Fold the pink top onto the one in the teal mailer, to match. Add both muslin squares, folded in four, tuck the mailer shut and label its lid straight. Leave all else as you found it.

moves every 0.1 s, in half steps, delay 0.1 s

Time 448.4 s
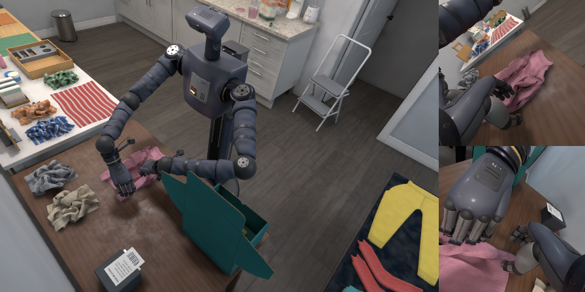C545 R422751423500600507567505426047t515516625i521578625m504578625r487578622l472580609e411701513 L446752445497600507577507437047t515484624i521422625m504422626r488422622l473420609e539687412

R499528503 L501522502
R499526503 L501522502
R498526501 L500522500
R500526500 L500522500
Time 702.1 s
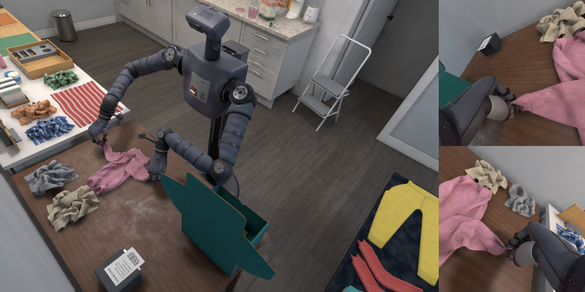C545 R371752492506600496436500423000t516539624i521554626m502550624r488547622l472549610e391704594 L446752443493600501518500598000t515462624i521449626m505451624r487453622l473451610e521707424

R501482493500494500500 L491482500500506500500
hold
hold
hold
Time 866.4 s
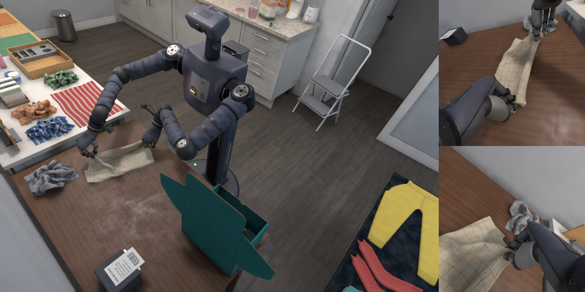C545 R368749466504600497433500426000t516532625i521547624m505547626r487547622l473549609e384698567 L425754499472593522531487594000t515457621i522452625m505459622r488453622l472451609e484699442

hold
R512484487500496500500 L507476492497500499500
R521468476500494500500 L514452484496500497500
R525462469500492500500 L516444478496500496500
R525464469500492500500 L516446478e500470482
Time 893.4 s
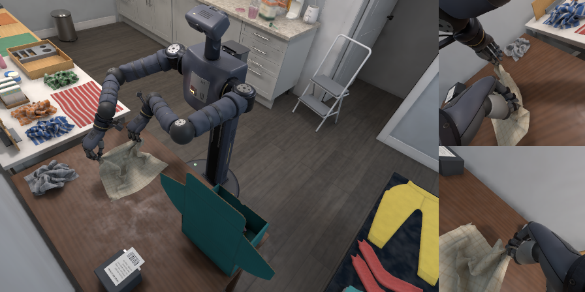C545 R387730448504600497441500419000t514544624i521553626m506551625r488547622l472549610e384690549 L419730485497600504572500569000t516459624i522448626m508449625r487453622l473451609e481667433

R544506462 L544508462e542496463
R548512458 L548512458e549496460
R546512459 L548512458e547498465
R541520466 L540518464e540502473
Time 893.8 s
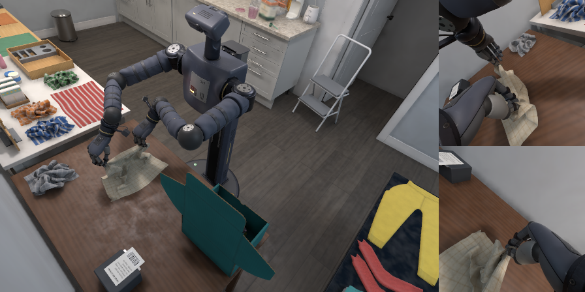C545 R396731440505600496441500419000t514544624i521553626m506551625r488547622l472549610e387691540 L428731477496600504572500569000t516459624i522448626m508449625r487453622l473451609e490666425

R533526472 L531526473
R526530476 L526530476
R526532476 L528532475
R529530474e520508474 L529530474
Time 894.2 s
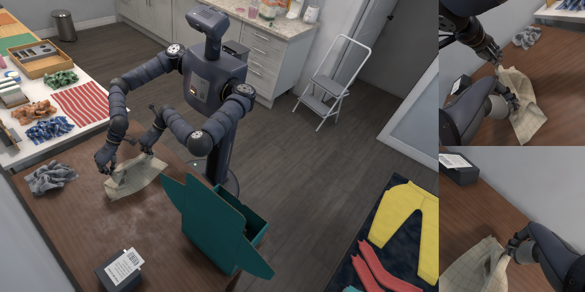C545 R404737433505600497441500419000t514544624i521553626m506551625r488547622l472549610e393695531 L437737470497600504572500569000t516459624i522448626m508449625r487453622l473451609e500669419

R531530473 L530532476
R529536477 L529536477
R525544478 L527542478
R525544478 L524546477e530520489
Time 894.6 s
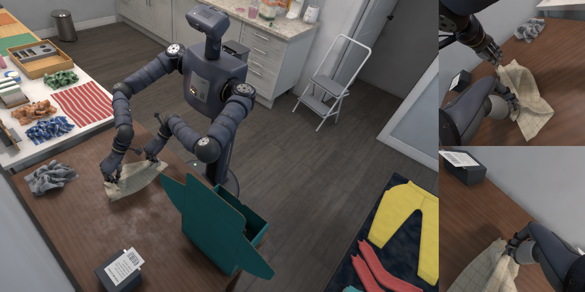C545 R410745427505600497441500419000t514544624i521553626m506551625r488547622l472549610e399698526 L443745464497600504572500569000t516459624i522448626m508449625r487453622l473451609e507673416

R525542478 L523544479e525516492
R519536484 L521536483
R512526489 L514526488
R510520493 L509522491
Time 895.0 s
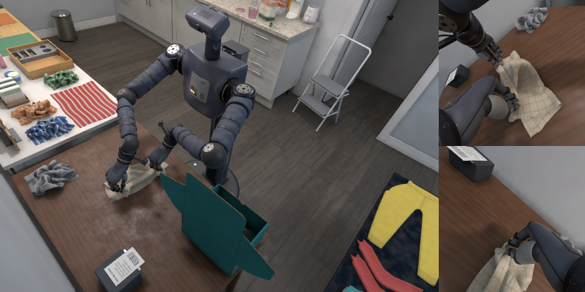C545 R415753423505600497441500419000t514544624i521553626m506551625r488547622l472549610e404701522 L447753460497600504572500569000t516459624i522448626m508449625r487453622l473451609e512677414

R508520494 L508520494
R504512496 L504512496
hold
hold
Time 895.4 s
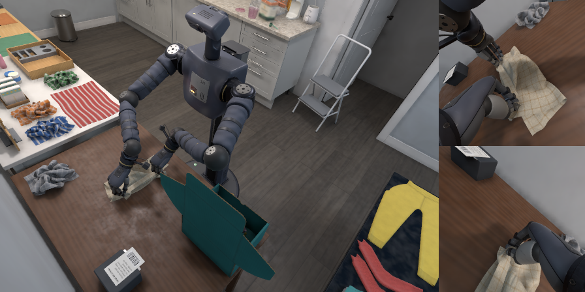C545 R416757421505600496441500419000t514544624i521553626m506551625r488547622l472549610e405702521 L449757459497600504572500569000t516459624i522448626m508449625r487453622l473451609e514678414

hold
hold
R500500500
hold
hold
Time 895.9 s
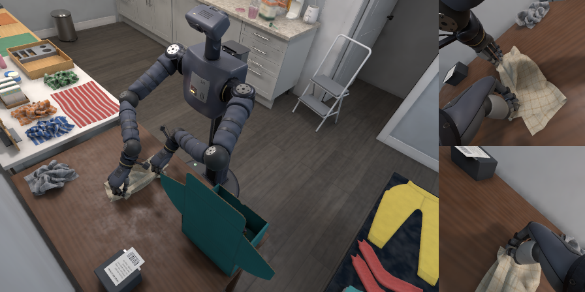C545 R416757422505600496441500419000t514544624i521553626m506551625r488547622l472549610e405702521 L449757459497600504572500569000t516459624i522447626m508449625r487453622l473451609e514678414

R491474509 L491472509
R481448516e471474513 L482446518e479470502
R475434522501500502500 L476436523e470462504
R476434523 L474436524498500501500e470466506
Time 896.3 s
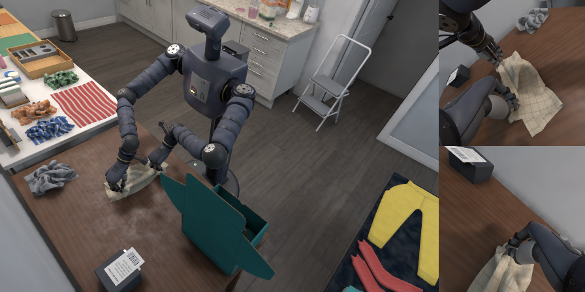C545 R413748424504600496441499419000t514544624i521553626m506551625r488547622l472549610e400698524 L446748462496600504572500569000t516459624i522447626m508449625r487453622l473451609e510673415

R472426525 L472426525e470458506
R469414527502498499500 L469414527e465450511
R466408531 L466408531e462450514
R464408531e479476513 L465408533e466448517
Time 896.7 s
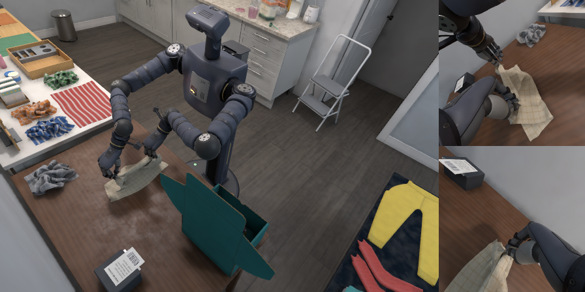C545 R406730430504600497442500419000t514544624i521553626m506551625r488547622l472549610e393690529 L439730468496600503572501569000t516459624i522447626m508449625r487453622l473451609e502664417

R464408531e471460523 L464408531e467446519
R466412531e470446524 L466410531e470448524
R470418529 L470418529e470452524
R471426528 L470426529
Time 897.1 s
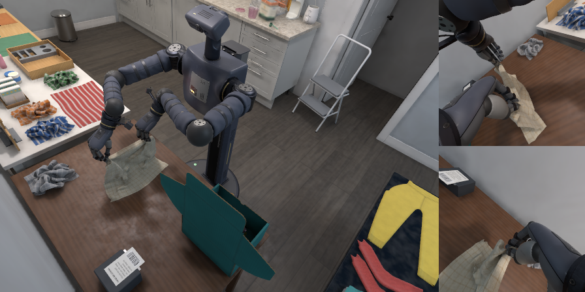C545 R400713436504600497442500419000t514544624i521553626m506551625r488547622l472549610e388683533 L433713474496600503572500569000t516459624i522447626m508449625r487453622l473451609e497655421

R471430526 L469430527
R469432527 L471432526
R469432527 L471432526
R471432526 L471432526e479460529
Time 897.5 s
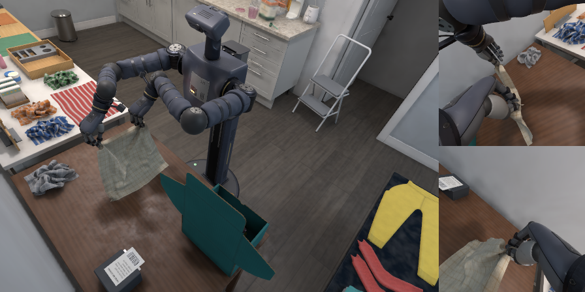C545 R393696443504600497442500419000t514544624i521553626m506551625r488547622l472549610e384674538 L425696480496600503572500569000t516459624i522447626m508449625r487453622l473451609e489645428

R471432526 L469432527e480462528
R471430526 L471432528501500502500e481464530
R472436525 L472438525e482466531
R474442524 L473442522
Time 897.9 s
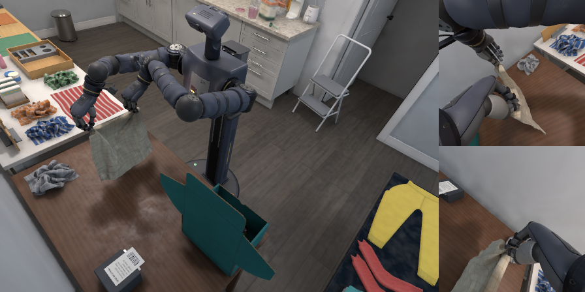C545 R387683448504600497442500419000t514544624i521553626m506551625r488547622l472549610e382669541 L420683485496600504572500569000t516459624i522447626m508449625r487453622l473451609e486639433

R475446522 L474444524
R477448521 L477448521e491462531
R485468514 L487468513e500462522
R494486505 L496488504e505474511
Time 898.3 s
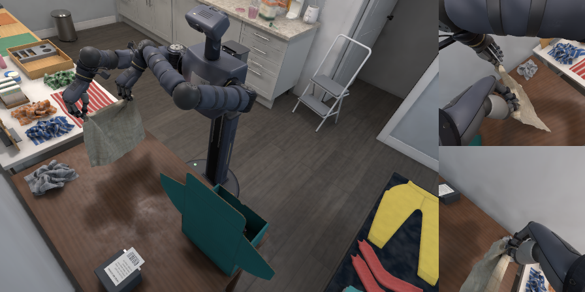C545 R381671453504600497442500419000t514544624i521553626m506551625r488547622l472549610e381662544 L414671490496600504572500569000t516459624i522447626m508449625r487453622l473451609e483629441

L498498501e504486504
R501500497 Le501496502
R500500500 L500498500
R501502502 L500500500
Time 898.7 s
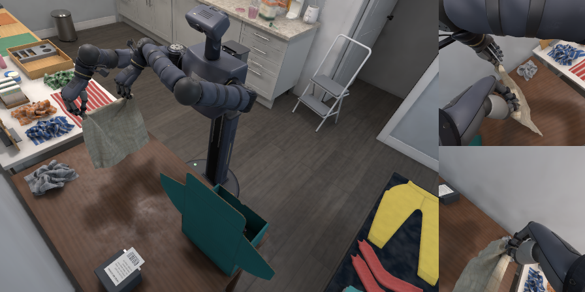C545 R381671453504600497442500419000t514544624i521553626m506551625r488547622l472549610e381662544 L414671490496600504572500569000t516459624i522447626m508449625r487453622l473451609e483628442

R505514497 L504514496
R511528490 L512530489
R515536486 L515536486
R518538482 L517538485
